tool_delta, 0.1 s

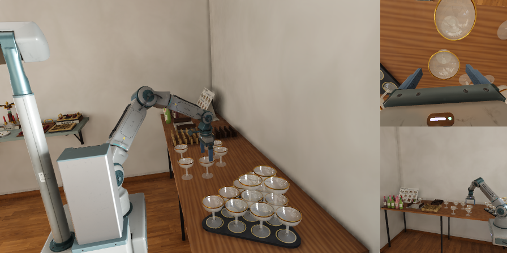R 55 595 1277, -1 100 0, -31 -1 95, 110. Base. Camera 729, -2 31 95, 100 6 0

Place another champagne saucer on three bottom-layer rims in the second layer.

R500500504 B500500500
